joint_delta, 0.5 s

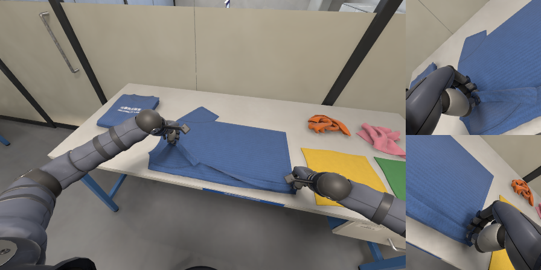R joints 56 61 -84 111 -150 55 -111, 516 -266 854, 0 0 -100, 100 0 0, 0, tips 17 44 122, 22 59 126, 4 57 125, -12 51 122, -28 53 109. L joints 42 47 -45 112 36 -80 47, 555 229 955, -1 0 -100, -100 0 1, 0, tips 17 -45 122, 21 -60 126, 4 -55 125, -12 -50 122, -28 -52 109. Torso joints 743. Base. Head 12 45. Camera 130 17 1458, 69 15 -71, 21 -98 0

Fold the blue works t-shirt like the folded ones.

R505479501462510487485500t501525487i498480492m500491496r500501500l500500500 L543423484334487562431501t502475487i498521492m500507497r500499500l500500500 B500500500
